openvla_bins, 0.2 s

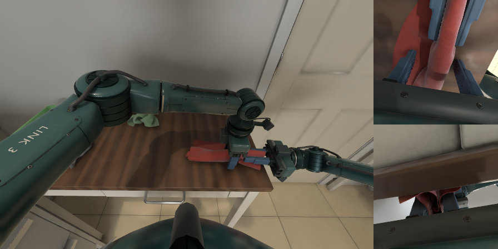R 196 101 479, -100 -5 7, -8 66 -75, 19. L 143 105 492, 0 73 68, -9 68 -73, 64. Base. Head 0 42. Camera 1278, 0 -74 -67

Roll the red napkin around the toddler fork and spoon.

128 128 128 128 128 128 30 128 127 127 128 128 128 149 128 128 128 128 128
